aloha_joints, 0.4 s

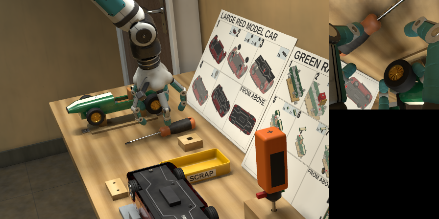R joints -7 33 109 21 30 -101, 598 109 60, 14 20 -97, -2 98 20, 99, tips 0 -58 147, 55 -18 147, 34 45 146, -34 46 146, -55 -18 147. Torso joints 679. Base. Camera 218 -1226 628, 26 89 -38, 94 -32 -11
[-0.117, 0.578, 1.900, 0.363, 0.528, -1.757, 0.62, 0.000, -0.058, 0.147, 0.055, -0.018, 0.147, 0.034, 0.045, 0.146, -0.034, 0.046, 0.146, -0.055, -0.018, 0.147, 0.679, 0.000, 0.000, 0.000]

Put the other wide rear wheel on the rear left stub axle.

[-0.112, 0.577, 1.901, 0.366, 0.529, -1.765, 0.70, 0.000, -0.063, 0.147, 0.061, -0.020, 0.147, 0.035, 0.055, 0.146, -0.034, 0.054, 0.147, -0.061, -0.019, 0.147, 0.679, 0.000, 0.000, 0.000]
